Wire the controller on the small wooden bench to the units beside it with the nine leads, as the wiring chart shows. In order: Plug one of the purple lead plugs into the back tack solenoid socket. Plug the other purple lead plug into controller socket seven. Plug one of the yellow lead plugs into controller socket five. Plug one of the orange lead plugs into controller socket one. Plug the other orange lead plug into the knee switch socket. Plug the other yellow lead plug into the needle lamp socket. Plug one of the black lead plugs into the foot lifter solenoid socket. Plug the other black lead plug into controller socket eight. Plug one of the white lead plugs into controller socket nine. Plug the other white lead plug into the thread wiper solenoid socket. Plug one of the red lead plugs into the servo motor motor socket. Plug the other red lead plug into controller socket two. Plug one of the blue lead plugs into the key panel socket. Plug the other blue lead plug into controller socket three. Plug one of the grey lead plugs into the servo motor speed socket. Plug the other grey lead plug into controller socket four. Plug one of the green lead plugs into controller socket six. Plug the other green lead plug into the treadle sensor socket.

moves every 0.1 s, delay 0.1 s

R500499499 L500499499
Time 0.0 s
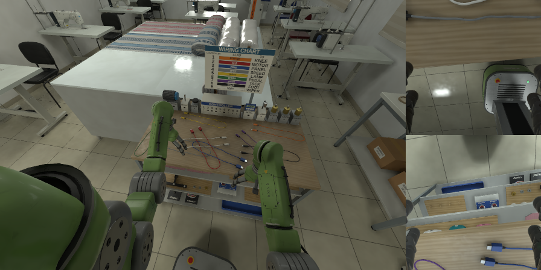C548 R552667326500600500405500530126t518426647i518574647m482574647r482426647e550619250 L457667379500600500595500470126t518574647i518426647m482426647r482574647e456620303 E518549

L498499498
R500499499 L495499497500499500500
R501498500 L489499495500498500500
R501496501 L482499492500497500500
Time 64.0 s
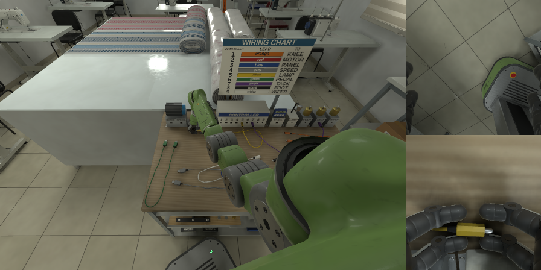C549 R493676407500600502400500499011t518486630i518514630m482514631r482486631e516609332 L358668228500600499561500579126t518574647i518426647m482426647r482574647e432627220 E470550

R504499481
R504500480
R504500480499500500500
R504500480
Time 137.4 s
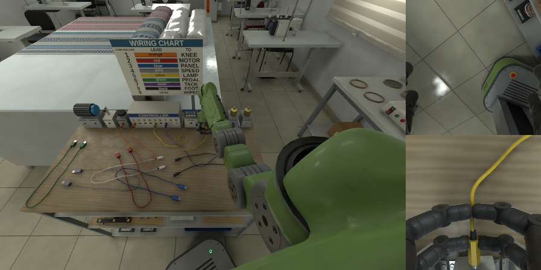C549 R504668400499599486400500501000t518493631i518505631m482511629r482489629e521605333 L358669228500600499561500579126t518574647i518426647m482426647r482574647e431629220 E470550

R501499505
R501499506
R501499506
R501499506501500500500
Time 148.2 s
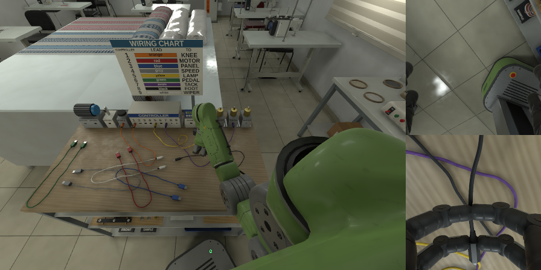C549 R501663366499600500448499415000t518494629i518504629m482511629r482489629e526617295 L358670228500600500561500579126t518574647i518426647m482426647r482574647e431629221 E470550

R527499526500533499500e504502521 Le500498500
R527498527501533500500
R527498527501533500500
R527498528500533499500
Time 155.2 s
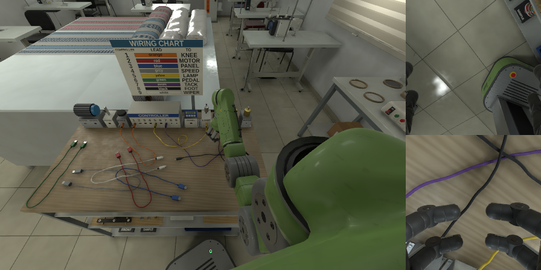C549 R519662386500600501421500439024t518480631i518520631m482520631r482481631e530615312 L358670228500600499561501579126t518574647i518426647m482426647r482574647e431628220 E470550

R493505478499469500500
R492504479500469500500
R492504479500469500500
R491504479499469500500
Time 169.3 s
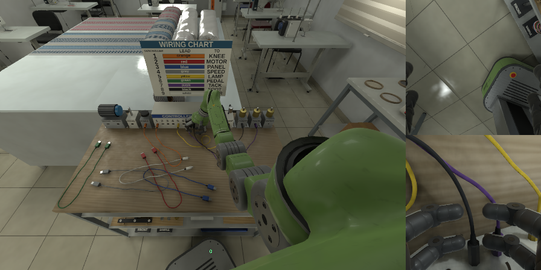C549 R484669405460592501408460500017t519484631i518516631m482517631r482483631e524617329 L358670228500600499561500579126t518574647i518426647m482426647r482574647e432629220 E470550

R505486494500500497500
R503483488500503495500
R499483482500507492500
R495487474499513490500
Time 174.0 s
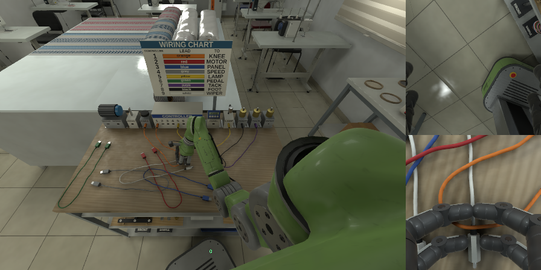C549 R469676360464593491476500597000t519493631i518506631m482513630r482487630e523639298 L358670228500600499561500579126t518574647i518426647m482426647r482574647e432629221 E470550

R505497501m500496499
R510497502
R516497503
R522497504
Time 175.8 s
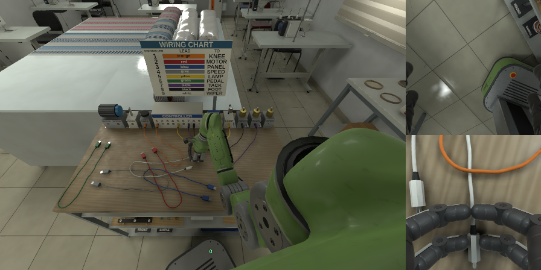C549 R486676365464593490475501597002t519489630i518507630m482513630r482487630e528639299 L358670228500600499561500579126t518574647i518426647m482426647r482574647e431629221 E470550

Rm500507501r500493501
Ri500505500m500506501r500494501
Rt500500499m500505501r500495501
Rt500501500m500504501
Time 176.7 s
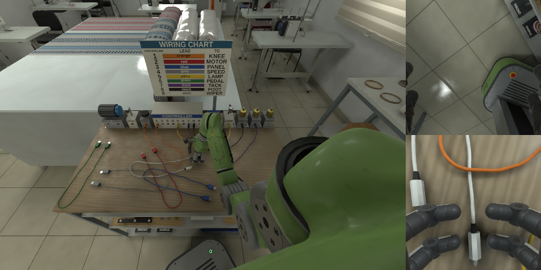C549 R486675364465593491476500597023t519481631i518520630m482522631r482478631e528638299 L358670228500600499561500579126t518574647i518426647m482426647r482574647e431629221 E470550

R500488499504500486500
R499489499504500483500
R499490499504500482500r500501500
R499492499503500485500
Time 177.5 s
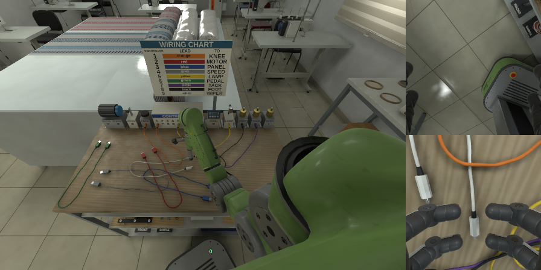C549 R486668364500600500476500597022t519481631i518520630m482520631r482480631e520632300 L358671228500600499561500579126t518574647i518426647m482426647r482574647e432629221 E470550

hold
R501500499
R501502499
R500506499
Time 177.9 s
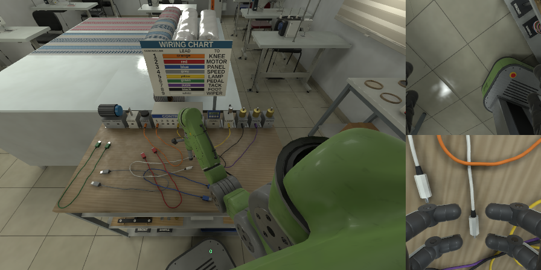C549 R486668364500600500476500597022t519481631i518520630m482520631r482480631e520632300 L358670228500600499561500579126t518574647i518426647m482426647r482574647e432629221 E470550

R499511499500499500500
R499515499499498500500
R499516499
R499515499
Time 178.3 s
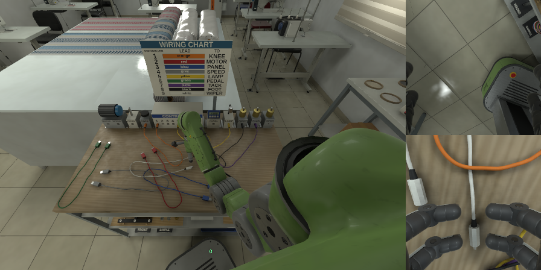C549 R486673364501600499475501597022t519481631i518520630m482520631r482480631e519634300 L358670228500600499561500579126t518574647i518426647m482426647r482574647e432629221 E470550

R500511499
R501506500501499501500
hold
R501501499500500500500
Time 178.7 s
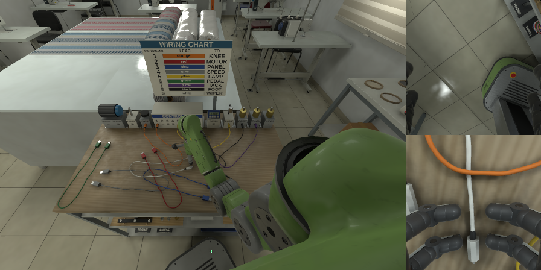C549 R485678364500600500474500597022t519481631i518520630m482520631r482480631e520636299 L358670228500600499561500579126t518574647i518426647m482426647r482574647e432629221 E470550

R501500499t500499500
hold
Rm500499500
Rt500505500i500495500m500495500r500505500
hold
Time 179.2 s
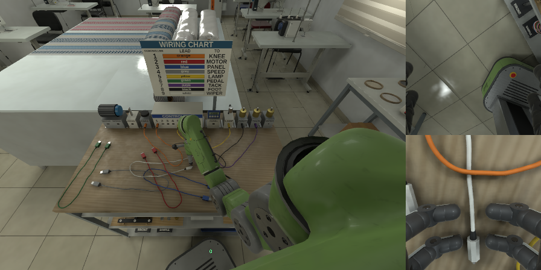C549 R485678364500600500474500597023t519480631i518520630m482520631r482481631e520636299 L358670228500600499561500579126t518574647i518426647m482426647r482574647e432629221 E470550

Rm500495500r500505500
Rt500503500i500495500m500495500r500505500
Ri500495500m500495500r500505500
Rt500503500i500495500m500495500r500505500
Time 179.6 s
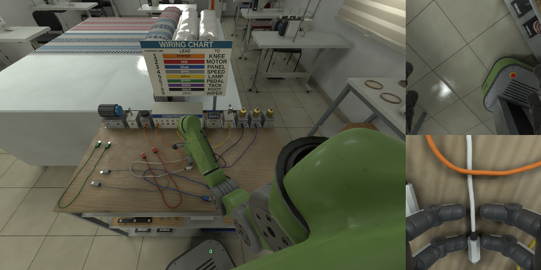C549 R485678364500600500474500597011t519486631i518514630m482514631r482486631e520636299 L358670228500600499561500579126t518574647i518426647m482426647r482574647e432629221 E470550

Rt500503500i500495500m500501500r500500499
Rt500504500i500495500r500499499
Rt500504500i500495500m500501499
Rt500504500i500495500
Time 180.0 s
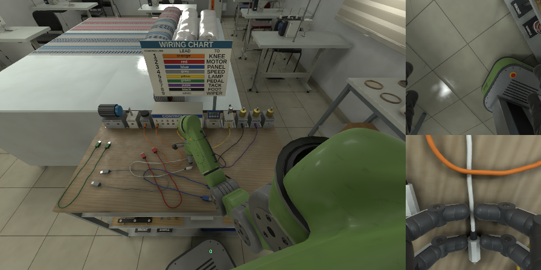C549 R485678364500600500474500597002t519490631i518508631m482514631r482486631e520636299 L358670228500600499561500579126t518574647i518426647m482426647r482574647e432629221 E470550

Rt500504500i500495500
Rt500504500i500494500
Rt500500499i500498499m500499500r500501500
Rt500507495i500489493m500489495r500511495
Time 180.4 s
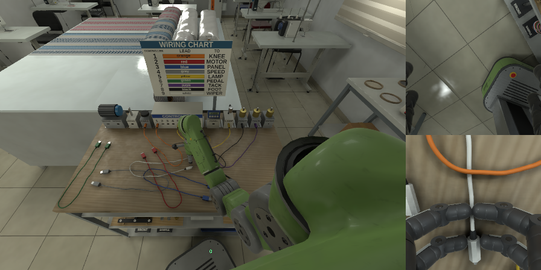C549 R485677364500600500474500597000t519491632i518507632m482514630r482486630e520636299 L358670228500600500561500579126t518574647i518426647m482426647r482574647e432629221 E470550

Rt500513489i500480484m500480488r500520488
Rt500518487i500475479m500476483r500525483
R501499499
R501496499i500476481
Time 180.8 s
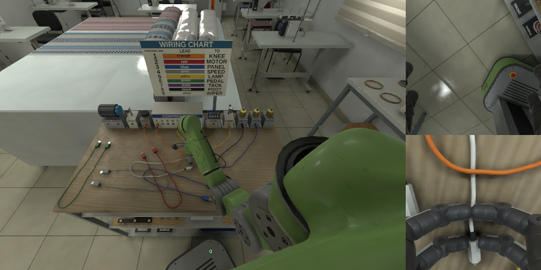C549 R485678364500600500474501597000t519493630i518505630m482511629r482489629e520636299 L358670228500600499561500579126t518574647i518426647m482426647r482574647e432629221 E470550

R501492501501499500500
R502487503501497500500
R503482507502493501500
R504478512503489501500
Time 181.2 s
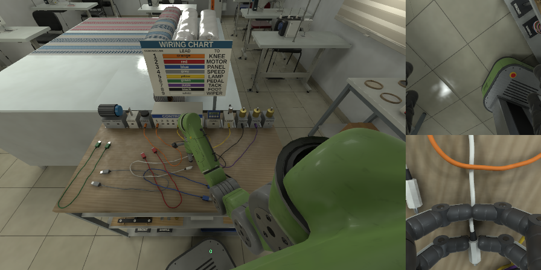C549 R486674365500600501471499596000t519493630i518505630m482511629r482489629e520635300 L358670228500600499561500579126t518574647i518426647m482426647r482574647e432629221 E470550

R504477516504483502500
R505481518506477503500e503490507 Le500501500
R507487519507472504500
R508492519507470506500
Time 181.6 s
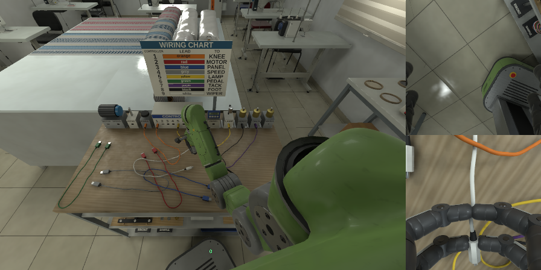C549 R487666373495600508444491583000t519493630i518505630m482511629r482489629e520632303 L358671228500600500561500579126t518574647i518426647m482426647r482574647e432630221 E470550

R508496518507469507500
R508497519507468508500
R508497519505468508500
R508497520504468509500
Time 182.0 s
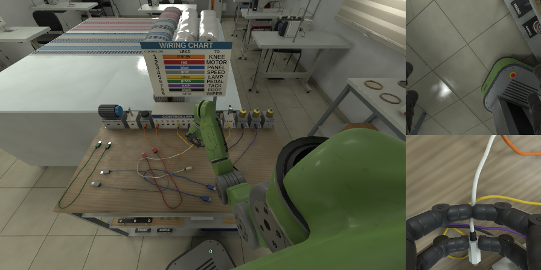C549 R490664382479597511414477546000t519493630i518505630m482511629r482489629e524632306 L358671228500600500561500579126t518574647i518426647m482426647r482574647e431630221 E470550

R508500521503471509500
R508503521502475508500
R506507521502481506500
R504510521501488504500
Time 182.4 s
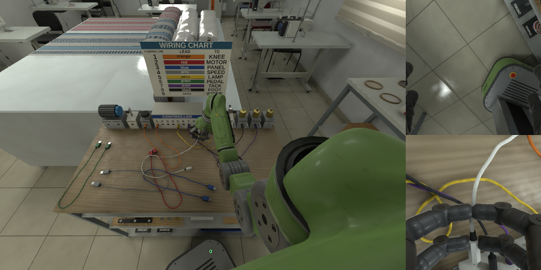C549 R492665391465594502407465507000t519493630i518505630m482511629r482489629e527627315 L358671228500600500561500579126t518574647i518426647m482426647r482574647e431630220 E470550

R502511519501494502500
R501509515
R501506510
R501503506
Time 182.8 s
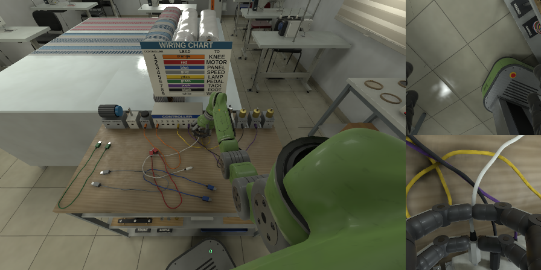C549 R492670398462592499408462499000t519493630i518505630m482511629r482489629e528623323 L358671228500600499561500579126t518574647i518426647m482426647r482574647e431630220 E470550

hold
R500500500
hold
hold
hold
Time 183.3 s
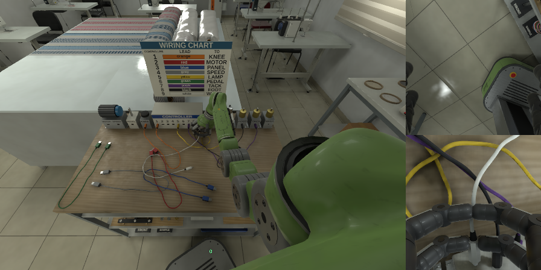C549 R492670400462593500407462499000t519494630i518505630m482511629r482489629e528622324 L358671228500600499561500579126t518574647i518426647m482426647r482574647e431630220 E470550

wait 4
Ri500476481m500477485
hold
hold
hold
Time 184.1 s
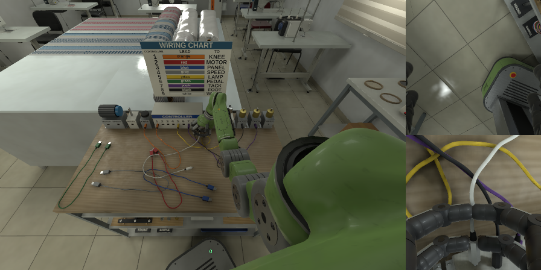C549 R492670400462593500407462499000t519494630i518505630m482511629r482489629e528622324 L358671228500600499561500579126t518574647i518426647m482426647r482574647e431630220 E470550

R501499501498501501500
R500499502497501502500
R500498504498501503500
R500499506498501502500
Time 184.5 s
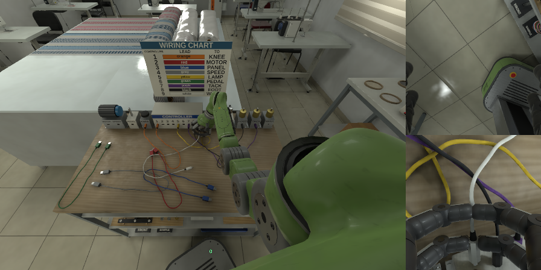C549 R492670401460592498408460501000t519494630i518505630m482511629r482489629e528621326 L358671228500600499561500579126t518574647i518426647m482426647r482574647e431630220 E470550

R501499506499501501500
R501499506
R501499505
R501498505
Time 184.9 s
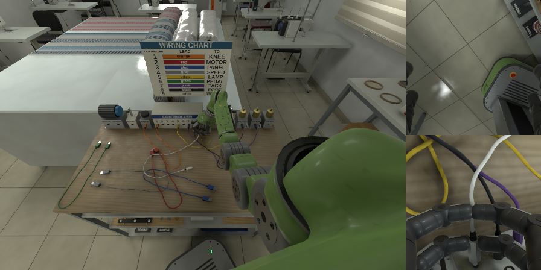C549 R492670404459591497409459503000t519494630i518505630m482511629r482489629e528618329 L358671228500600499561500579126t518574647i518426647m482426647r482574647e431630220 E470550

R501499506
R501499507
R501499508
R501499509e500498508
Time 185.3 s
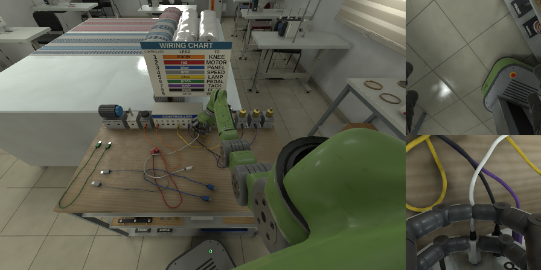C549 R492670406459591497409459503000t519494630i518505630m482511628r482489629e528616332 L358671228500600500561500579126t518574647i518426647m482426647r482574647e431630221 E470550

R501498509e500500507 Le499502500
R502498508
hold
hold
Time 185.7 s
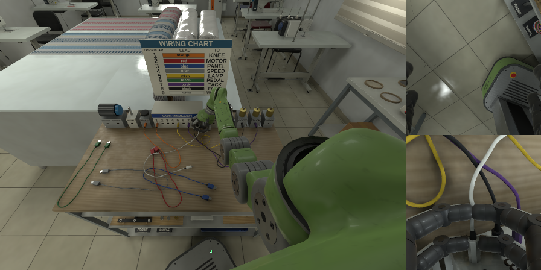C549 R492668407459591497409459503000t519494630i518505630m482511628r482488629e528615333 L358669229500600500561500579126t518574647i518426647m482426647r482574647e431629222 E470550

R501499503
R501499501
R501499498
R501499496
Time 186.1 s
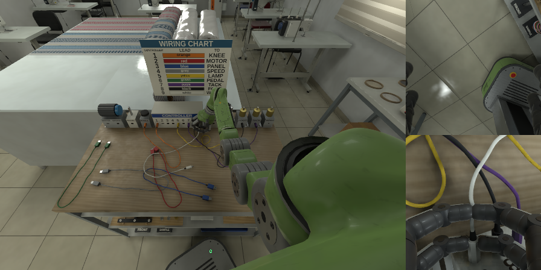C549 R492668407459591497409459503000t519494630i518505630m482511628r482488629e528616332 L358670228500600499561500579126t518574647i518426647m482426647r482574647e431629221 E470550

hold
hold
R501499497
Rt500510492i500483487m500483490r500518489
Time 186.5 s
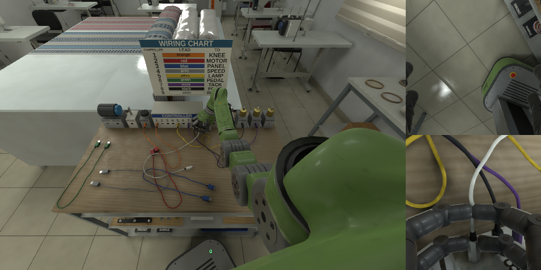C549 R492668406459591497409459503000t519494630i518505630m482511629r482489629e528617330 L358669228500600499561501579126t518574647i518426647m482426647r482574647e431629220 E470550

Rt500499498i500499497m500495498r500506497
Rt500491501i500510501m500504502r500497501
Rt500490502i500512501m500505502r500495501
Rt499490502i500512501m500505501r500495501
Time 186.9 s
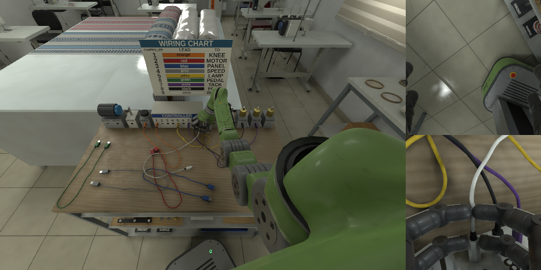C549 R492668406459591497409459503004t519489630i518509630m482513630r482487630e528616331 L358669228500600499561501579126t518574647i518426647m482426647r482574647e431628220 E470550

Rt499496501m500504501
Rt499500500i500502500m500501500r500499500
Rt500502500i500499500
R501497500m500499500r500501500
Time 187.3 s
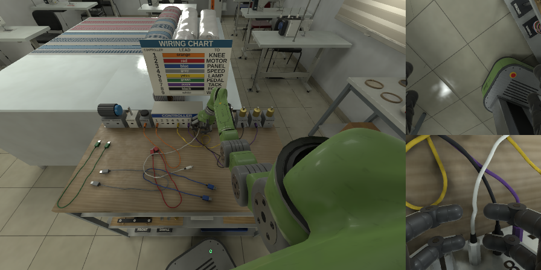C549 R492668405459591497409459503018t518483631i518518630m482517631r482483631e528617331 L358669228500600499561500579126t518574647i518426647m482426647r482574647e431629220 E470550

R503494499
R504489497500500499500
R504486494500501496500
R502483487500503493500
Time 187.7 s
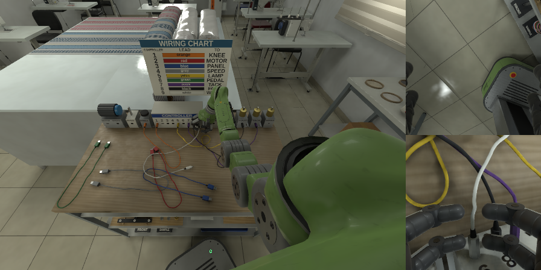C549 R493665405460592497408460503016t518484631i518516630m482516631r482484631e528617330 L358669228500600499561501579126t518574647i518426647m482426647r482574647e431628220 E470550

R499484478500506491500
R493488468500512490500
R489494460499518490500
R485499456498524492500
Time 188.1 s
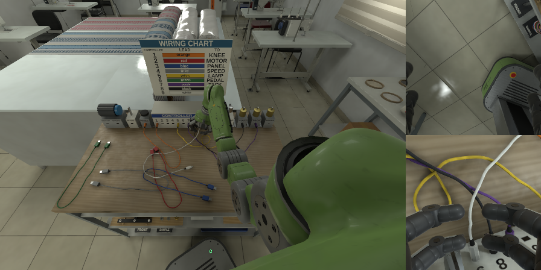C549 R492660394473596503405473516016t518484631i518516630m482516631r482484631e525621322 L358669228500600499561501579126t518574647i518426647m482426647r482574647e431628220 E470550

R483502455497527493500
R483504454496529493500
R483505454496529493500
R483505455495529494500
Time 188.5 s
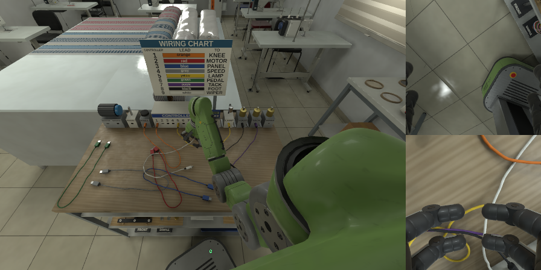C549 R485660375486599508418484555016t518484631i518516630m482516631r482484631e521630307 L358669228500600499561500579126t518574647i518426647m482426647r482574647e431629221 E470550

R483505455495529495500
R484505456494529495500
R486506458494527496500
R489508466495523497500
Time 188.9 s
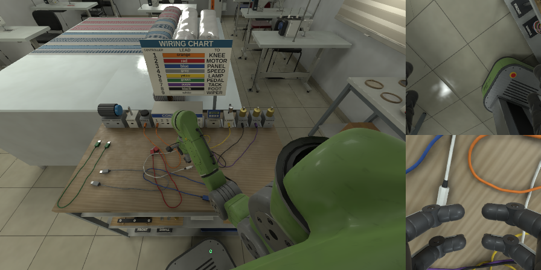C549 R478663356496600505448494585016t518484631i518516630m482516631r482484631e519633295 L358670228500600499561500579126t518574647i518426647m482426647r482574647e431629221 E470550

R492508474495517498500
R495507484497510499500
R498506492498505499500
R500504497499502500500
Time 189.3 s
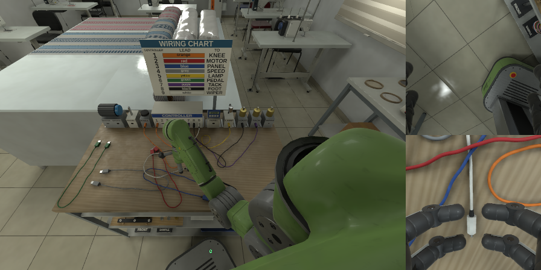C549 R475666346500600501468499595016t518484631i518516630m482516631r482484631e519631290 L358670228500600499561500579126t518574647i518426647m482426647r482574647e431629221 E470550

hold
hold
hold
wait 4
R501504500t500496500i500503500m500503500r500497500
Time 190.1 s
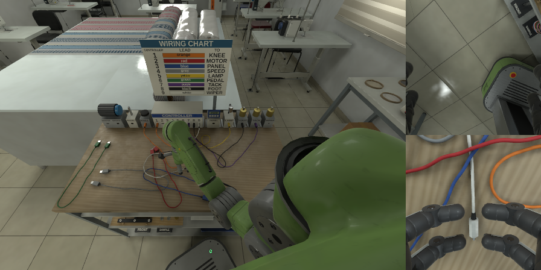C549 R475667346500600500469500595016t518484631i518516630m482516631r482484631e520632289 L358670228500600499561500579126t518574647i518426647m482426647r482574647e431629221 E470550

R501508500500501500500
R501513500i500503500m500503500r500497500
R501517500
R500516500
